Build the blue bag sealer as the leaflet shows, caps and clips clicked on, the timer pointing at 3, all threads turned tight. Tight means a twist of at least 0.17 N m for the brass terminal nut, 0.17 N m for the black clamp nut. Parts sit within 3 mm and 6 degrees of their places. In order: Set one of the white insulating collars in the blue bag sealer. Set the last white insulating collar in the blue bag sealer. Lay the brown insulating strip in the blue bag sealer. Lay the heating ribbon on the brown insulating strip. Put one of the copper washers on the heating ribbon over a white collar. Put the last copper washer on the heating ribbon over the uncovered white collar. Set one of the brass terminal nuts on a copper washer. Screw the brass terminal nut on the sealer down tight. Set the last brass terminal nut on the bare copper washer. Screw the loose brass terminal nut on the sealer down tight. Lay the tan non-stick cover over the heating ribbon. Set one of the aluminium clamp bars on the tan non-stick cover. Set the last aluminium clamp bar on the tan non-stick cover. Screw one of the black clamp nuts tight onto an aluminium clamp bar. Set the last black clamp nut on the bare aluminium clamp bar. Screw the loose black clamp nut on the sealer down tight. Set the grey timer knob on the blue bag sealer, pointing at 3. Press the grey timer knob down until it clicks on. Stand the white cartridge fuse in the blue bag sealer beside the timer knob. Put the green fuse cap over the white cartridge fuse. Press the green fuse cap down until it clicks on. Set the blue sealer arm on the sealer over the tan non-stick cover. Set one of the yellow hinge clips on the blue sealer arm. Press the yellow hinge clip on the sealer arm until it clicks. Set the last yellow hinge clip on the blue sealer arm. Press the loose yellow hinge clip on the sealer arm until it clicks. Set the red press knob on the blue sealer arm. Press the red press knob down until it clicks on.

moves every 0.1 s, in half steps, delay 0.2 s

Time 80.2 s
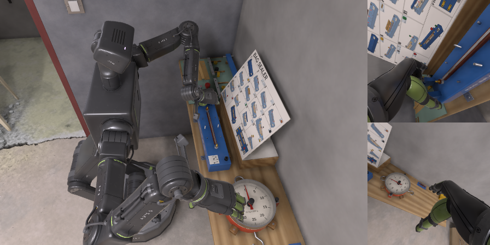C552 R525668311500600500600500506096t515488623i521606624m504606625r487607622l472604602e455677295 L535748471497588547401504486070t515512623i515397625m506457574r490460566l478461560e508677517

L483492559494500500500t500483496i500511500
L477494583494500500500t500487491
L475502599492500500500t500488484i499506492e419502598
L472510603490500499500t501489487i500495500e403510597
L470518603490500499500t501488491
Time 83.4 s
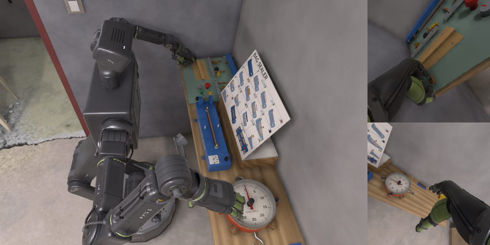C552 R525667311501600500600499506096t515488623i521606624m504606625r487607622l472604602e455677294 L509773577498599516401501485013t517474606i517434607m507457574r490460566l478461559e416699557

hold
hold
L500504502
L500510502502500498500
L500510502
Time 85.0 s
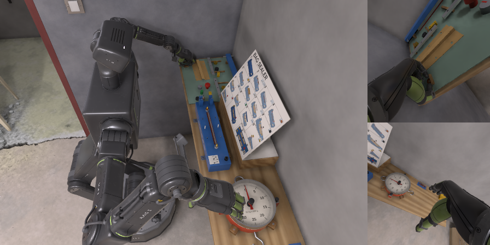C552 R525667311501600500600499506096t515488623i521606624m504606625r487607622l472604602e455677294 L510775577499599517401502485005t517469607i518439608m506457574r490460566l479461559e417699557

Lt501497499i501505500
Lt500499499i500502499m500500499
Lt500497498i500503498m500500497r500500497l500500498
hold
Lm500500497r500500497l501500497
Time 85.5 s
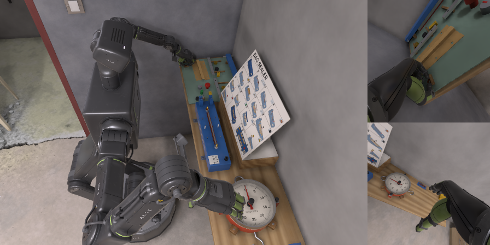C552 R525667311501600500600499506096t515488623i521606624m504606625r487607622l472604602e455677294 L510775577499599517401502485003t517468607i518442608m506457574r490460566l479461559e417699557

Lm500500497r500500497l501499497
hold
Lm500500497r500500497l500500498
Lm500500497r500499497l500500498
hold
L498496500m500500497l500499499
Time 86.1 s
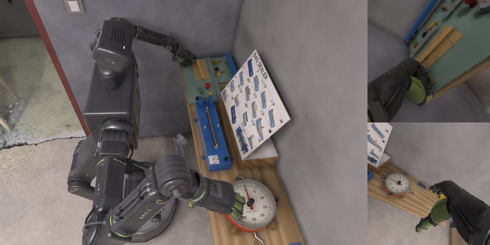C552 R525667311501600500600499506096t515488623i521606624m504606625r487607622l472604602e455677294 L509775577499599517401502485003t517467606i518441607m507457568r490460560l479461554e417699557

L498490500
L502482500t501499499m500499498r499499499l500499499
L502476498t501500499i501502499m500499500r499499500l500499500
L500476498m500500502r500499501l500500501
L500478500i500502499r500500502
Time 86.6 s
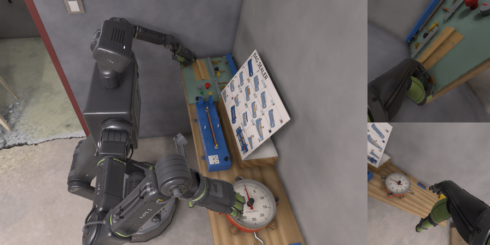C552 R525667311501600500600499506096t515488623i521606624m504606625r487607622l472604602e455677294 L509772577499599517401502485003t518467606i518441608m507456565r490459558l478459553e415699557

L500486500t500499499i500503499m500500502
L500494500
hold
hold
L502486496
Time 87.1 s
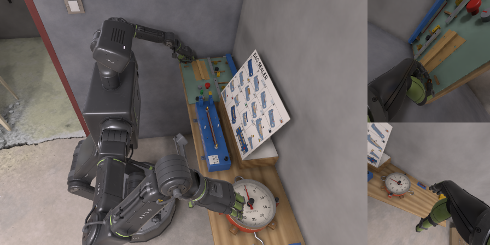C552 R525667311501600500600499506096t515488623i521606624m504606625r487607622l472604602e455677294 L509769577499599517401502485004t518468606i518441608m507456567r490459560l478460554e414698556

L503472488e490508495
L508470460500502500500
L516474433
L519476411500502500500
L523474401500504500500e516500507
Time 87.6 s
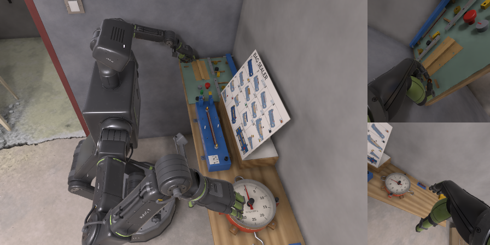C552 R525667311501600500600499506096t515488623i521606624m504606625r487607622l472604602e455676294 L510764571499599517401502486004t518468606i518441608m507456567r490459560l478460554e413699556

L524474399500504500500e526500509
L524476397500504500500t499498499i501504498e535498512
L524474397500504498500t499497499e549490513
L524476399i501505498m500500499r500500499l501500499e561486513
L524476399500502500500m500500498r500499498e575484512
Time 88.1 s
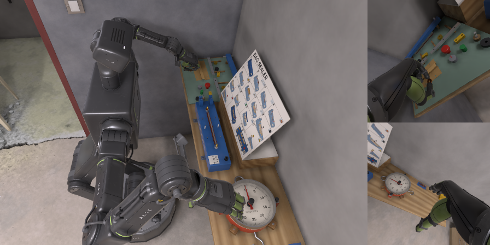C552 R525667311501600500600499506096t515488623i521606624m504606625r487607622l472604602e455677294 L517757541501598517401503489003t517467607i519441608m507456567r490459560l478460554e422698558

L524476397500504500500l500499499
L524476397l500499499
L524474399500504498500m500500499
L522476397
L522476397498504500500
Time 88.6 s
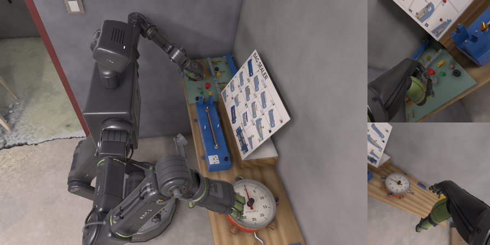C552 R525667311501600500600499506096t515488623i521606624m504606625r487607622l472604602e455677294 L523750513502598518400503492003t517467607i519442608m507456565r490458558l478459553e448692560

L522476399
L522474399500502498500e623462447
L522476397500504498500e620462430
L524480397e610468424
L522486397500504500500t501497498e603478412
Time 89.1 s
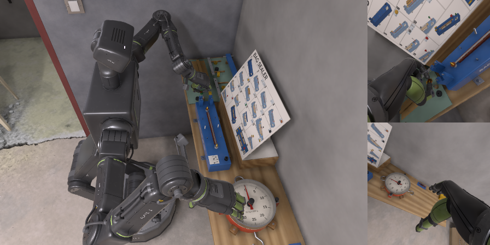C552 R525668311500600500600500506096t515488623i521606624m504606625r487607622l472604602e455677294 L529744484503598518400504495003t517467607i519442608m507456565r490458558l478459553e481682547

L522490397500504498500t500498499i500503499m500500501e593486405
L522496397500504498500m500500502r500501501l501501501e581488404
L520500397500504498500r500501502
L520504397500504498500m500500502l500501502
L520510397
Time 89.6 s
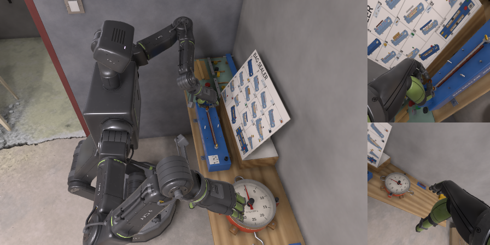C552 R525668311500600500600500506096t515488623i521606624m504606625r487607622l472604602e455677294 L536742455504598519400505498003t517467607i518442608m507456566r490459559l479460553e506678521

L522512399500504498500e542508396
L522512399e534510400
L519512401498504498500e525516403
L517514407498504498500t501498498i501503498l501500500e517514409
L514516429t501497498i501504498
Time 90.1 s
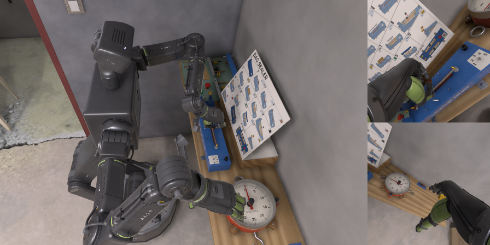C552 R525668311500600500600500506096t515488623i521606624m504606625r487607622l472604602e455677295 L541745429505598519400505501003t517467607i518442608m507456567r490459560l478460555e515681499

L509516452500502498500t501496498i501505498m500500499r500500499l501499499
L503522478r500499499
L498526496t500497498i500504498
L498516504m500500501
Lr500501501l500501501
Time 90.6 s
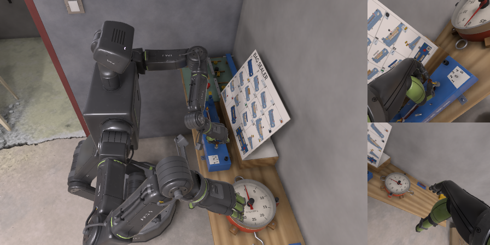C552 R525668311500600500600500506096t515488623i521606624m504606625r487607622l472604602e455676294 L544751415506598519400506503003t517467607i518442608m507456566r490458559l479459554e518685482

Li501504498
hold
hold
hold
hold
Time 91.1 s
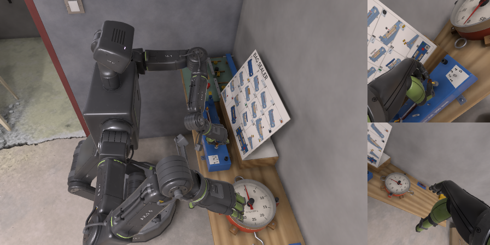C552 R525668311500600500600500506096t515488623i521606624m504606625r487607622l472604602e455677294 L544753415507598519400506503003t517467607i519442608m507456567r490459560l478460555e518687482

L496498504
hold
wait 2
L498498504
L500502506
L502504506
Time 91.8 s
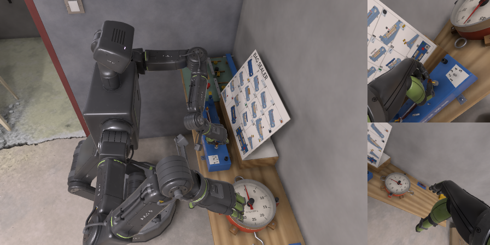C552 R525668311500600500600500506096t515488623i521606624m504606625r487607622l472604602e455677294 L544753415507598519400506503003t517467607i519442608m507456567r490459560l478460555e518687482

L502504506
L500502506
L500502506
L500502504
L500504504
